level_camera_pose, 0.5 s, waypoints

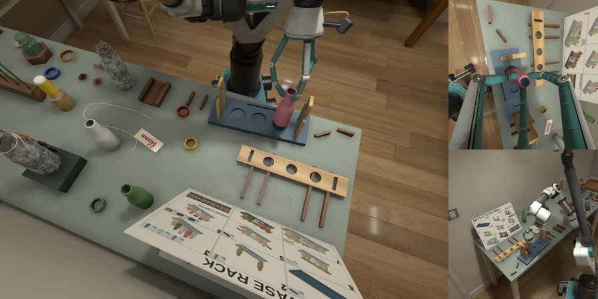R 165 491 379, 1 92 -40, -81 -23 -54, 24, tips 0 -18 198, 14 9 198, -17 10 198. Base. Camera 656, -2 91 41, 100 2 0
R541623345501592460419477446024t500500500i500500500m500500500 B500500500

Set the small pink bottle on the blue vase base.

R541628344501593463419478445008t499516495i479489492m527485488
